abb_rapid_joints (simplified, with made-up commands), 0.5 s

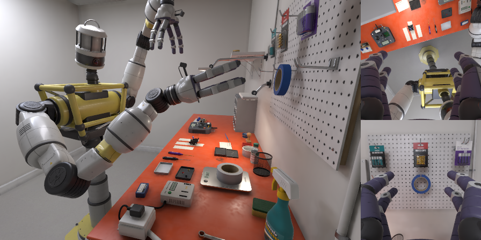R joints 65 16 -41 96 -14 -44 143, 1009 -102 1341, 92 21 34, 22 -98 0, 165, tips 29 -96 235, 29 95 235, -29 95 235, -29 -95 234. L joints 164 11 -133 59 -21 115 -59, 535 200 1499, 0 0 -100, -7 -100 0, 202, tips 29 117 235, 29 -117 234, -29 -117 234, -29 117 234. Torso joints 509. Camera 1146 -841 1333, -44 87 -24, 89 45 0
T_ROB_R: MoveAbsJ [64.6,16.2,-41.1,96.1,-14.0,-44.0,142.5], v10, fine, tool0;
T_ROB_R: g_MoveTo 165.1;
T_ROB_R: Set_thumb [29.4,-95.8,234.9];
T_ROB_R: Set_index [29.5,94.9,235.0];
T_ROB_R: Set_middle [-29.5,94.5,234.9];
T_ROB_R: Set_ring [-29.5,-94.9,234.4];
T_ROB_L: MoveAbsJ [163.7,10.8,-133.3,59.2,-21.5,115.2,-59.2], v10, fine, tool0;
T_ROB_L: g_MoveTo 201.7;
T_ROB_L: Set_thumb [29.5,116.8,234.5];
T_ROB_L: Set_index [29.5,-116.9,234.5];
T_ROB_L: Set_middle [-29.5,-116.9,234.5];
T_ROB_L: Set_ring [-29.5,116.9,234.5];
Set_torso [509.4];

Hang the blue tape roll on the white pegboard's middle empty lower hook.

Stop;
